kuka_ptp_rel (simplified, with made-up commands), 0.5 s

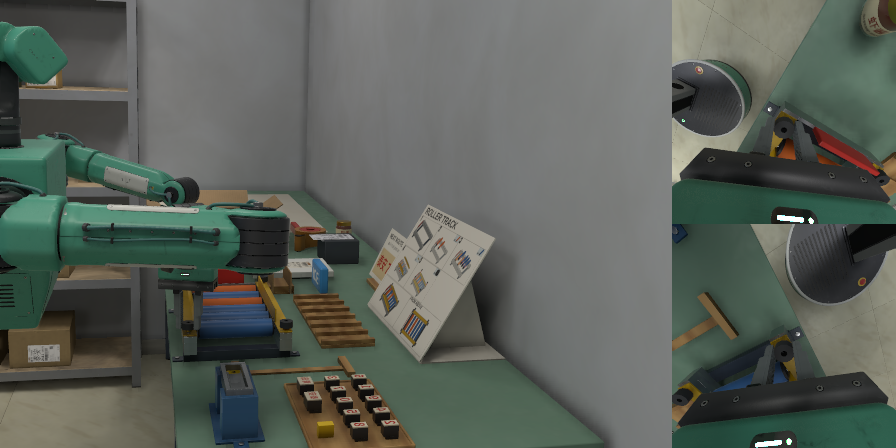R joints 88 6 -96 113 -95 84 -145, 383 85 85, 0 0 -100, -95 31 0, 25. L joints 48 94 -59 128 -95 80 147, 383 457 84, 1 0 -100, 93 37 0, 27. Torso joints 605. Base. Camera 310 -1538 600, 22 96 -19, 98 -22 3

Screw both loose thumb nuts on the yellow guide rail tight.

R: PTP_REL {A1 -1.88, A2 0.34, A3 1.57, A4 0.23, A5 -1.35, A6 1.68, A7 58.98}
R: GRIP(0.0)
L: PTP_REL {A1 -1.80, A2 -0.01, A3 1.74, A4 -0.09, A5 0.33, A6 0.12, A7 -58.87}
L: GRIP(0.5)
